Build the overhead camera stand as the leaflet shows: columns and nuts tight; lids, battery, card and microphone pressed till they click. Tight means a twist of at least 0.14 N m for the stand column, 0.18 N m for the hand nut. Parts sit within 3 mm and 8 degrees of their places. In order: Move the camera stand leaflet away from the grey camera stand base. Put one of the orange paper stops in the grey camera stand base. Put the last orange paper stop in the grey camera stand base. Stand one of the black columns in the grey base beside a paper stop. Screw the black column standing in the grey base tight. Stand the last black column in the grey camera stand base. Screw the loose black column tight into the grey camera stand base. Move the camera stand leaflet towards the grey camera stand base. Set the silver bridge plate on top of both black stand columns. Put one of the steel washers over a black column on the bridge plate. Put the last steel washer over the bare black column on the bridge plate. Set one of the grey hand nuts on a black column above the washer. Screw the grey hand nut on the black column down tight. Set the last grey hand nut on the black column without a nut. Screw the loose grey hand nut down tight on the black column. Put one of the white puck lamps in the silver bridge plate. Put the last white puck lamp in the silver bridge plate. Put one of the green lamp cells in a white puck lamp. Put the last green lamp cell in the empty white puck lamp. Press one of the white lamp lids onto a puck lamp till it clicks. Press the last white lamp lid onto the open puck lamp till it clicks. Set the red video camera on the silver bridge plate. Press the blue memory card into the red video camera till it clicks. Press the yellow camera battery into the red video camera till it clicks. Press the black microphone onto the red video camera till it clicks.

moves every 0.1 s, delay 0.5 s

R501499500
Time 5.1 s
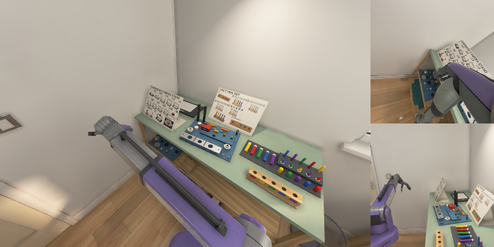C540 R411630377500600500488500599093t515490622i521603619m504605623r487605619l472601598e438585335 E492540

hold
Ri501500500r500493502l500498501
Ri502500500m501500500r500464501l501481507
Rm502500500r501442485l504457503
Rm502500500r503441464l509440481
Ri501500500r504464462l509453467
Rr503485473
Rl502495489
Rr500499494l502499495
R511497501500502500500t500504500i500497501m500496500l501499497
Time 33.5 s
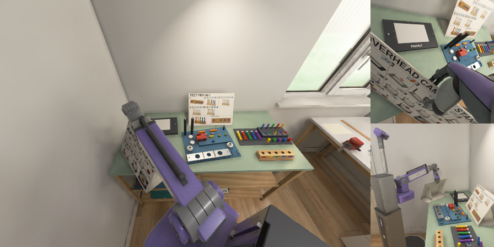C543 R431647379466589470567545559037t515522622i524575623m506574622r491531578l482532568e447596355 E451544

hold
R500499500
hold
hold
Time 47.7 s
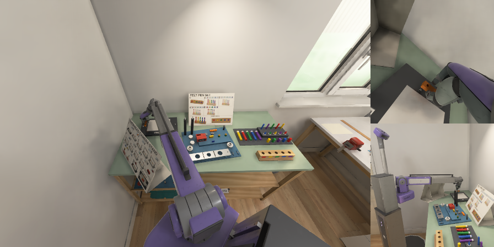C543 R410693457500600500400500491000t515539622i515565623m507532571r492528564l483531557e446639440 E451544

R501505499500499500500
R500504499
R500504500
R500504500
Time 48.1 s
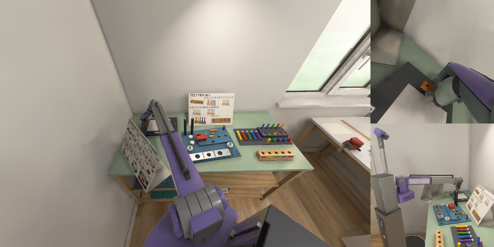C543 R410695457500600500401500489000t515539622i515565623m507532571r492528564l483531557e446641441 E451544

R501505499
R501505499
R501503499
hold
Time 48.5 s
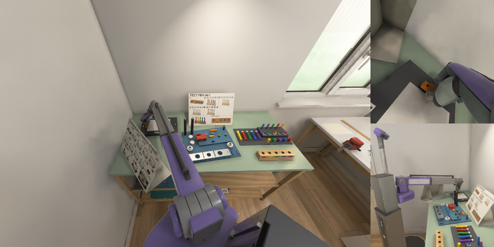C543 R410698457500600499401500487000t515539622i515565623m507532571r492528564l483531557e446644441 E451544

hold
Rt502514495i502489498m500500499l501500500
Rt500505498i500496499r500500499l501500500
Rt500499500i500501500m500500501r500500501l500500501
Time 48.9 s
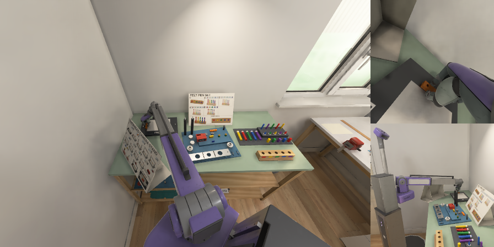C543 R410700457500600499401500488000t515539622i515565623m507532571r492528564l483531557e446646441 E451544

Rm500500501r500500501l500500501
Rt500499500r500500499
Rt500499500i500501500r500500499
Rt500497500i499503500m500500499
Rt500491499i499507500m500501503r500500503l500500503
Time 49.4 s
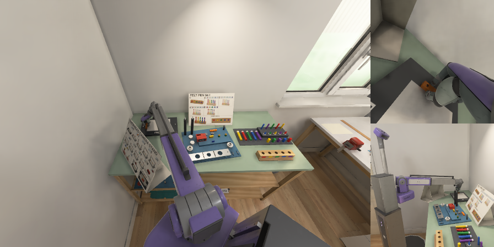C543 R410700457500600500401500488000t515539623i516565623m507533571r492528564l483531556e446646441 E451544

Rt500486499i500506500l500500505
Rt500490499i500503500m500500508r499502509l500501509
R501497499t500496500i500499500m499501506l500501506
R503484499501502501500i500498500m499500507r499501504
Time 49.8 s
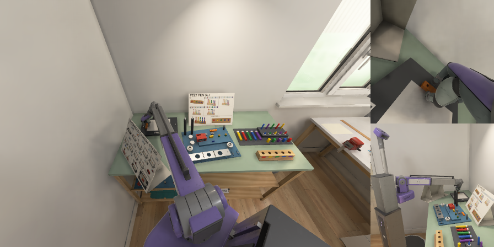C543 R410700457500600500401500488000t515537623i515567623m507533572r492528565l483531557e446646441 E451544

R507469500501505501500i500497500m500501506r500501503l500501502
R523463501500511500500m500501505r500501503l500501502
R540467503500515500500i500498500r500501503l500501502
R552476505500517500500m500501502l500500504
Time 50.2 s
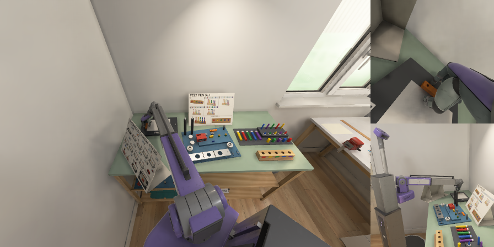C543 R410700457500600499401500488013t515526622i515573623m507533576r492529570l482531562e446646441 E451544

R556484505500516500500m500501502
R558490505500515500500m500502501
R559493505500514500500m500502501
R560494504500514499500
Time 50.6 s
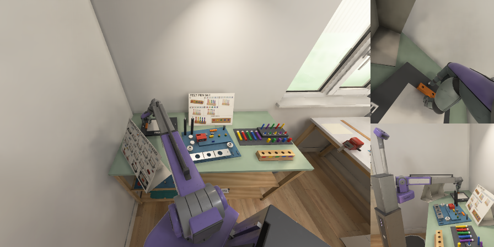C543 R414691457500600500400500495012t515525622i515571623m507534584r492531576l482532566e450638439 E451544

R558495503500514499500
R558495502500514499500
R559496502500513500500
R559496500500513500500
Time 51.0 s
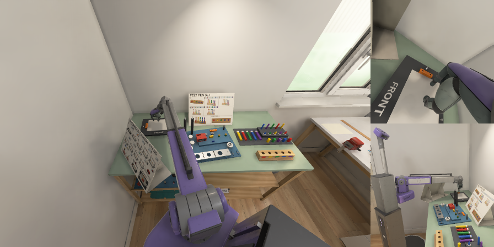C543 R436684459500600500402500518012t515525622i515570623m507535586r491531578l482532570e470632434 E451544

R559496499500514499500
R559495497500514499500
R559495497500514499500
R559495495500514499500
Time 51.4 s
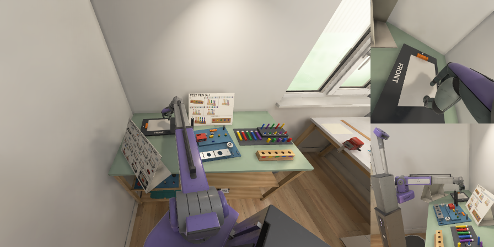C543 R460682461500600500407500537013t515525622i515569623m507537587r491531578l482532570e490630429 E451544

R559496494500514499500
R558496492500514500500
R558496491500514500500
R558495489500514499500
